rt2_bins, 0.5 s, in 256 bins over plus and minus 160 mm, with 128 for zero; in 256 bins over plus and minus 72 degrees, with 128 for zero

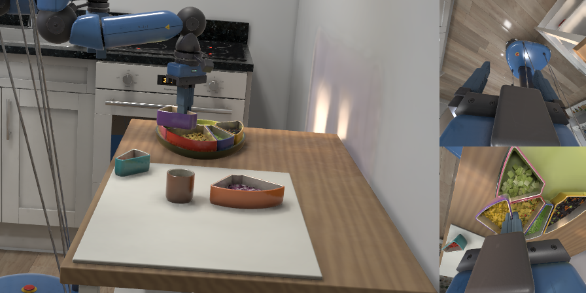R 374 -303 92, -1 0 -100, 94 34 -1, 3. L 300 235 156, 0 0 -100, 0 -100 0, 94. Base. Camera -347 -1961 505, 43 86 -27, 90 -43 8

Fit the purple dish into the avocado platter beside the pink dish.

0 163 206 127 128 128 137 255 128 128 128 128 128 128 0 128 128 128
